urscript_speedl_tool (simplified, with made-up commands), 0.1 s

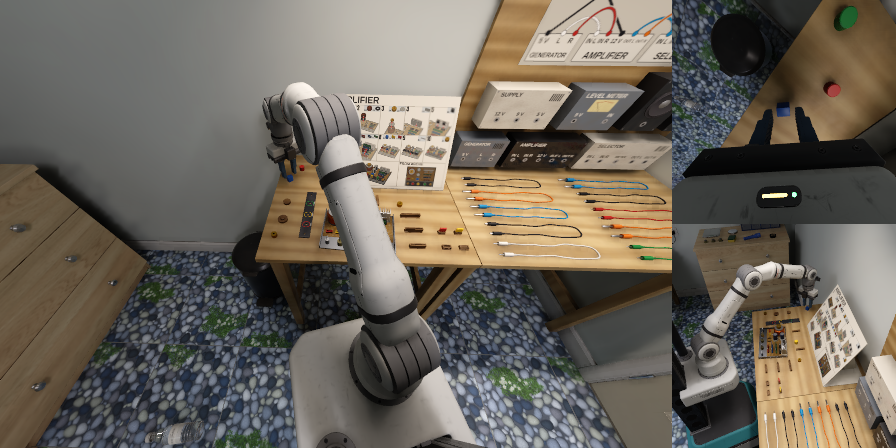R -174 513 678, -1 100 0, 75 1 66, 32. Base. Head -14 50. Camera 552, 0 77 64, 100 0 0

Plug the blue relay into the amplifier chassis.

speedl(in_tool([-0.004, 0.008, 0.061, 0.00, 0.01, 0.05]), a=5)
rq_move(200)
set_base([0.000, 0.000, 0.00])
set_head([0.00, 0.00])
